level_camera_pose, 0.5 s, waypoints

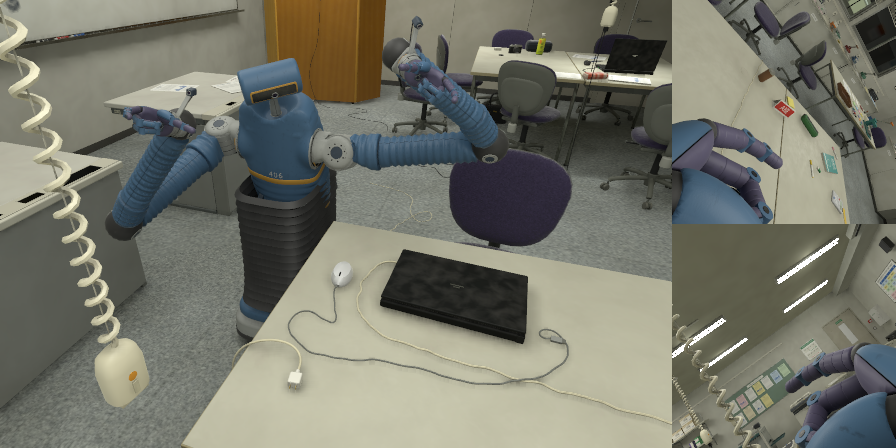R -392 316 978, 53 -10 -84, -81 -37 -46, 85, tips 15 -27 139, 15 111 142, 6 34 81, -9 31 71. L 210 227 1010, -24 -5 -97, -86 -46 23, 85, tips 15 27 139, 15 -111 142, 6 -34 80, -9 -31 70. Camera 1525, 1 51 86, 100 -1 0
R402579494553490416419463454085t500500500i500500500m500500500r500500500 L552557503476495403414454523085t500500500i500500500m500500500r500500500

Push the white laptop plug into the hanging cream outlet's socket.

Ri501500500 L562579486473513405414451517084
